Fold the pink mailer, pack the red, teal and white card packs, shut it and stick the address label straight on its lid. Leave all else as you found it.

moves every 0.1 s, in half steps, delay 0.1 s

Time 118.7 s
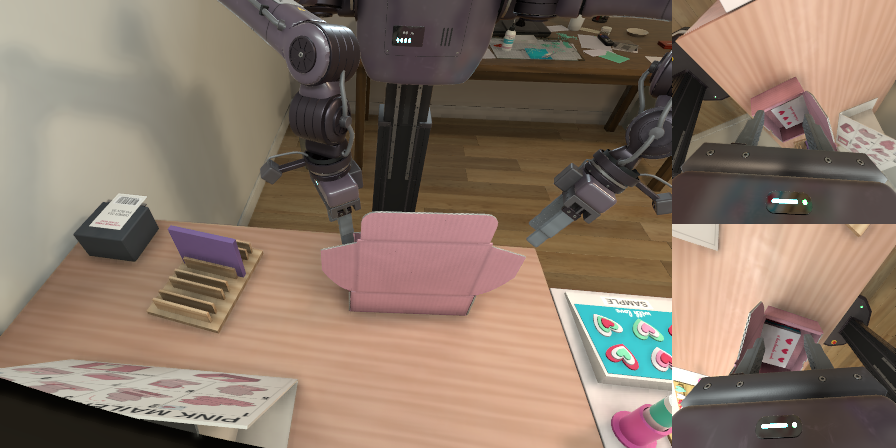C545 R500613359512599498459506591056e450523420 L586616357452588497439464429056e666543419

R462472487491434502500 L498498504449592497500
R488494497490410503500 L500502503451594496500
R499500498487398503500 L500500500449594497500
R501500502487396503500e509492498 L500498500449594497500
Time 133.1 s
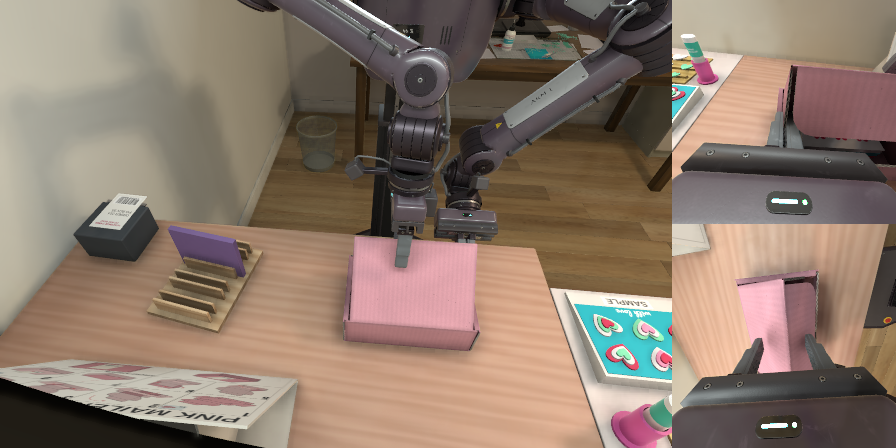C545 R529624353498598479510521597060e474526406 L562639350491538408400501510002e616545389

hold
R498500497496500501500
hold
R499500498496500501478
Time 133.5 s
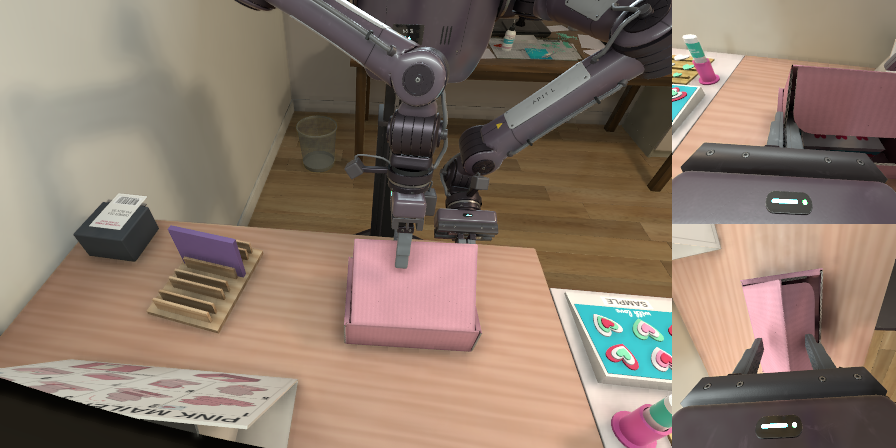C545 R529624353498597476509525596060e474526406 L562639350492538408400501510002e616546389

R499502498493498501500
R499504498493498501500
R499504498491498502500
R499504498490498500500
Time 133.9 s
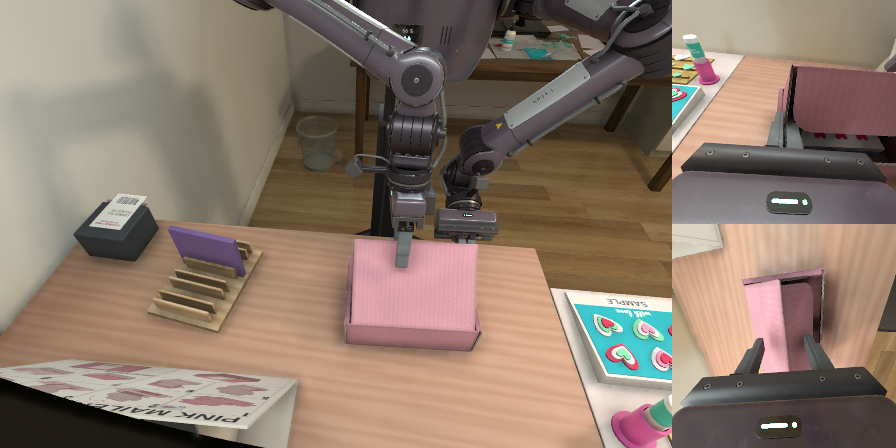C545 R529625353498596472508528596043e473526406 L562639350492538408400501509002e617546389

R498500497490498500500
R499500498491498502500
R499500498493498501500
R499500498496500501500
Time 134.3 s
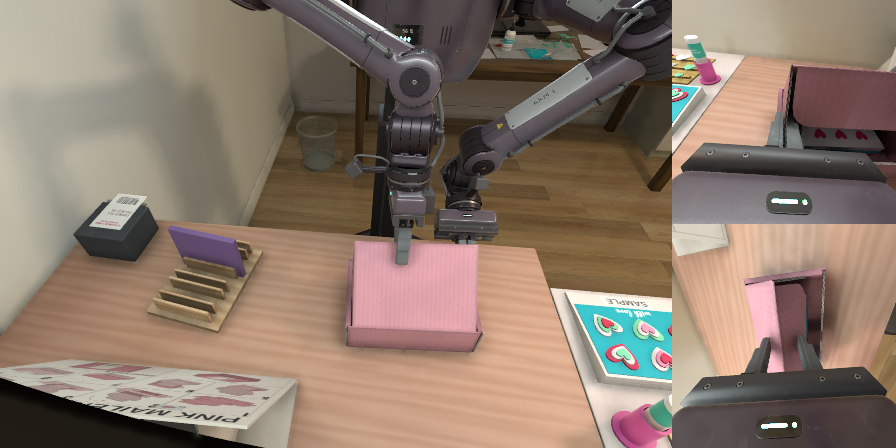C545 R530625353498594467506533594038e472526407 L562639350493538408400501509002e617546389

hold
hold
L496498511498504504518
hold
hold
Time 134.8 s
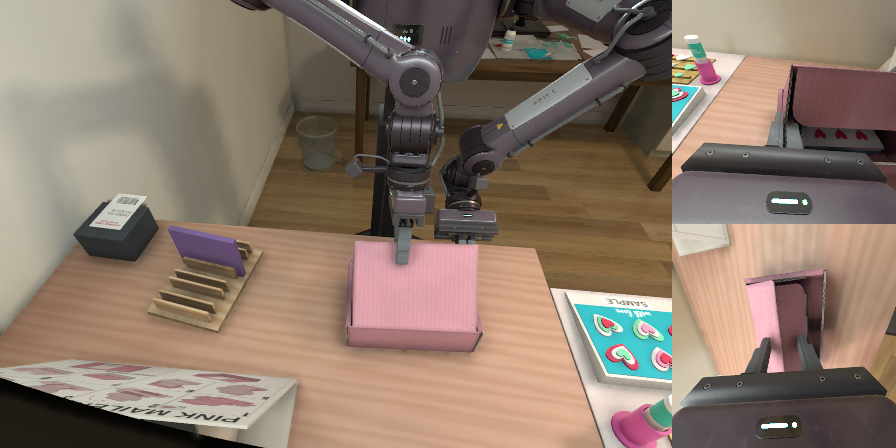C545 R530625353498594467506533594038e472526407 L562639350493538408400501508002e617547389

hold
hold
L497498505
hold
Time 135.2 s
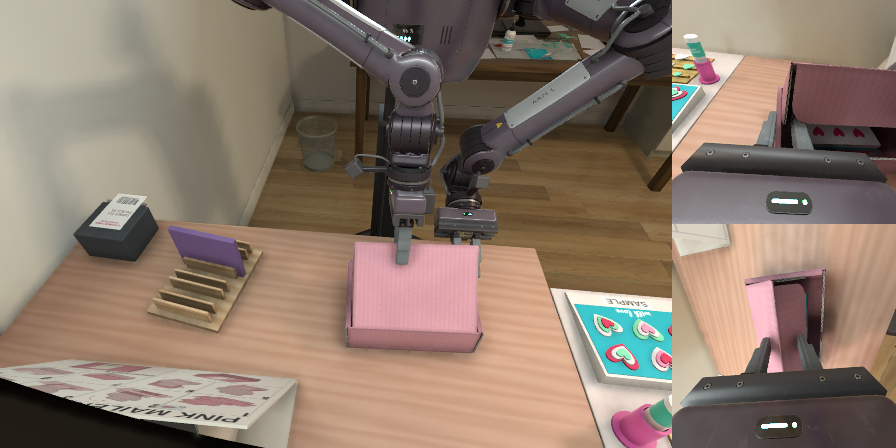C545 R530625353498594466506534594038e472526407 L562639351491537408400500510020e616545389

hold
hold
hold
L501490524
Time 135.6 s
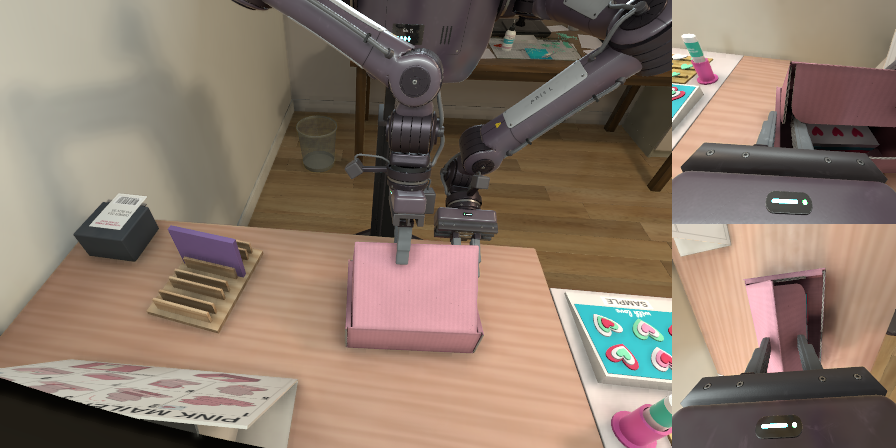C545 R530625353498594466506534594038e472526407 L562639351490537408401499510020e615545389

L507474563
L520474571509500498500
L540486545522498498500
R498508504491500502500 L553496519530498496500
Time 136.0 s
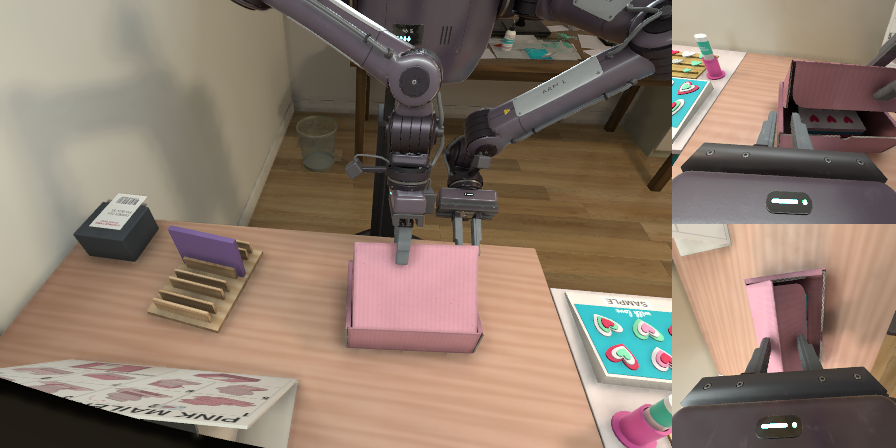C545 R530625353498594466506534594038e472526407 L567635363491545411400500510020e628546392

R499520511478500502500 L553500509533498497500
R498530517470500501500 L544498501534498498500e586482541
R498532517467500500500 L535496490536498497500e587506548
R498532514468500502500 L530492474535498495500e564512539
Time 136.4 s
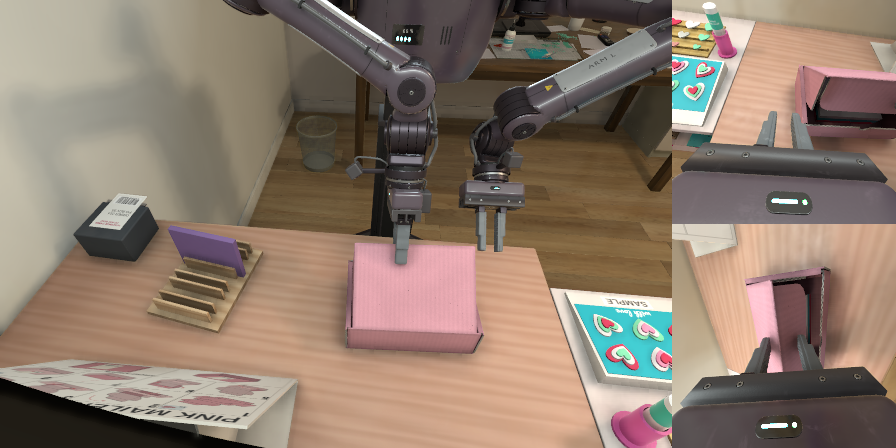C545 R530630355497585448506552585038e471529406 L577634362493566426400499508020e647542401

R498534514468500502500 L524490463535498495500e529494520
R499534511467500500500 L519488459534496498500e507480505
R497534510467500500500 L516486456534496498500
R497524510480500501500 L516486459535498495500
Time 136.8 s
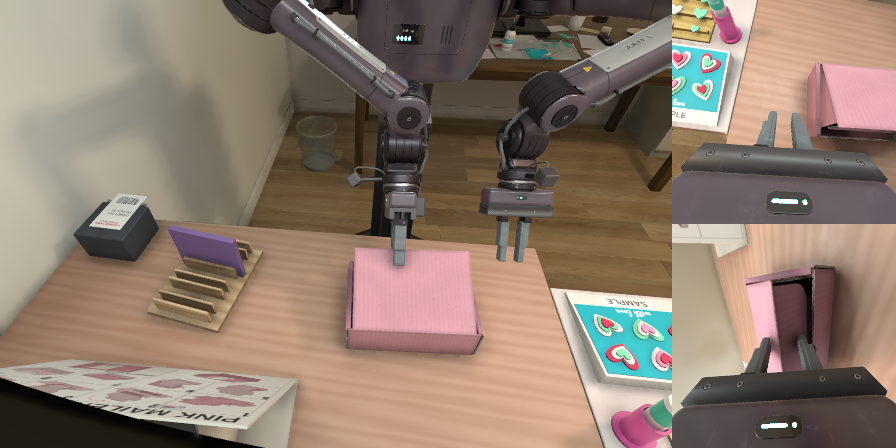C545 R530637357496570429505571570038e476536403 L582632353496584445400500506020e651539404

R499508508503498500500 L517484461535498495500
R499496508518498501500 L510486471527498499500
R501490507523498500500 L501492489513500500500
R501492507527498499522
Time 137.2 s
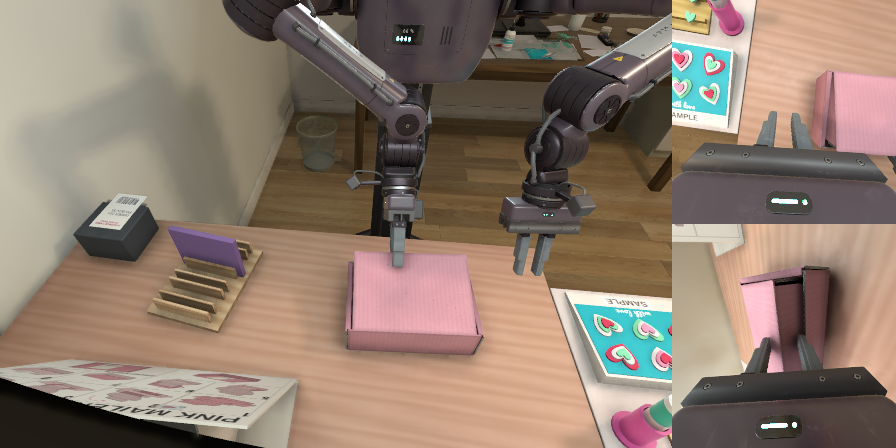C545 R530638359497577436504564576038e474535404 L585630346498593462400500505020e648537402

R499494508532500498500
R500500513534500498500
R501506517536500500500e498496501
R501512520536500500500e506502498
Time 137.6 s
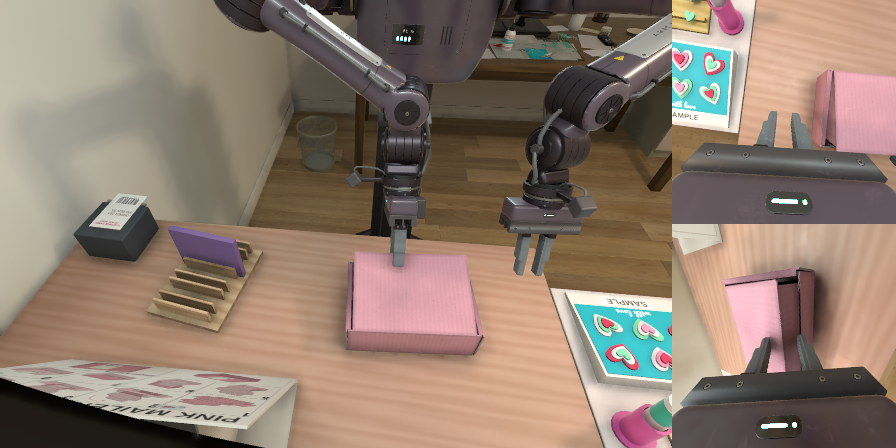C545 R530638361498590457504543590053e472533405 L585630346498593462400500505020e648537402

R501514517534500498500e503508498 L500498503
R500518516532500498500e505514496
R499522511526500497500e511516494
R499522508517500499500e511516494
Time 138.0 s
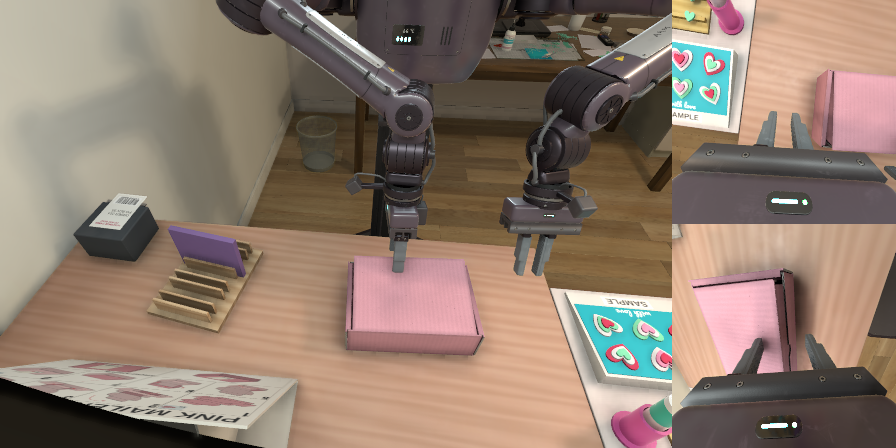C545 R530641363499598479505521598060e473534404 L585630347498593462400500505020e648537402

R498522507508500501500
R498518504
hold
hold
